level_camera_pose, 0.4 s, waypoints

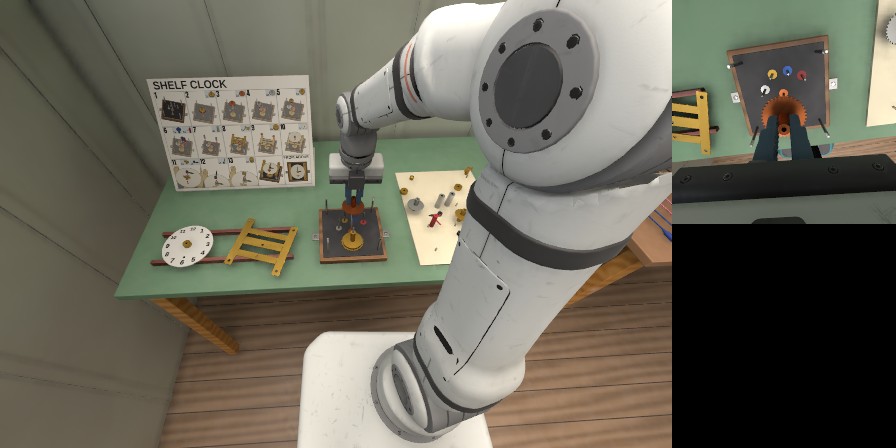R 42 478 438, 1 100 1, 100 -1 0, 12. Camera 625, 0 80 60, 100 0 0
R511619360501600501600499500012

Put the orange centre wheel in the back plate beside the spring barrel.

R511629360500600500600500500000
